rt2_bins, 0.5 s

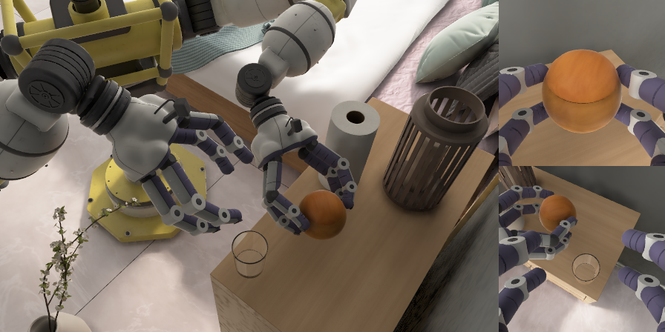R 849 150 290, 38 62 -69, 86 -51 2, 109, tips 29 -67 235, 29 67 235, -29 67 234, -29 -67 235. L 883 350 131, 92 10 -38, 11 -99 0, 88, tips 30 56 234, 29 -57 234, -29 -55 234, -29 55 234. Camera 1276 26 927, -57 23 -79, 37 93 0

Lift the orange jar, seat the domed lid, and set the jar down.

0 105 46 130 138 122 114 117 128 128 128 128 128 128 128 128 128 128 128 128 182 172 92 127 127 186 163 128 128 128 128 128 128 128 128 128 128 128 128
